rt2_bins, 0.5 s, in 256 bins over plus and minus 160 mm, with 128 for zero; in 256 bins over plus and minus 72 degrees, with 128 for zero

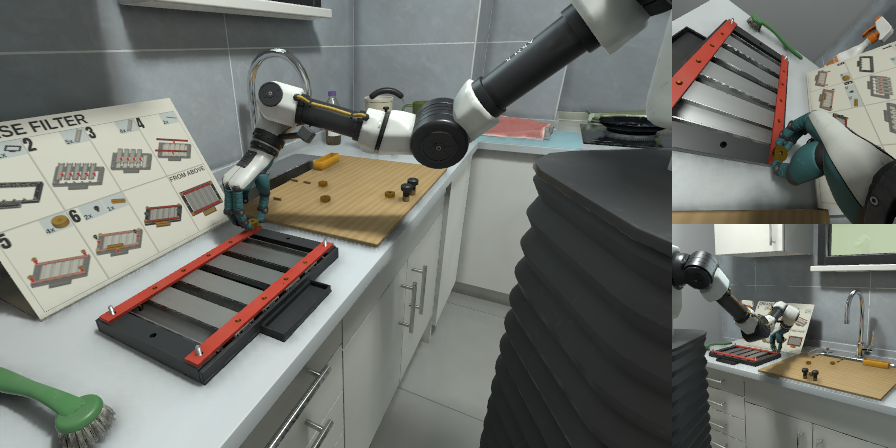R 581 -342 47, -1 0 -100, 71 71 -1, 20, tips 14 29 124, 24 64 126, 7 64 126, -10 40 66, -21 39 60. Base. Camera 396 349 359, 2 -90 -43, -100 -1 -2

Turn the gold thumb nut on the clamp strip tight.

0 127 129 128 128 128 30 249 129 139 123 127 119 126 127 119 125 128 128 125 129 129 124 128 128 128
